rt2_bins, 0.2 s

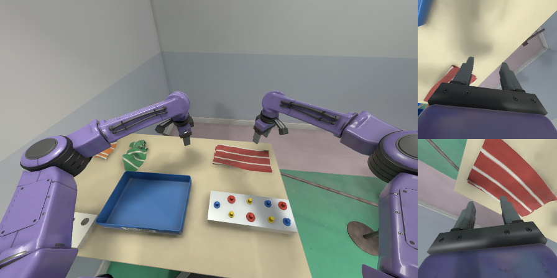R 636 -220 932, 13 -4 -99, -61 79 -11, 56. L 597 142 952, 25 5 -97, 85 46 25, 59. Base. Head 3 44. Camera 132 4 1397, 72 4 -70, 5 -100 0

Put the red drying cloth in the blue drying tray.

0 121 137 132 130 132 102 103 116 152 132 124 135 150 95 128 128 128 128 128
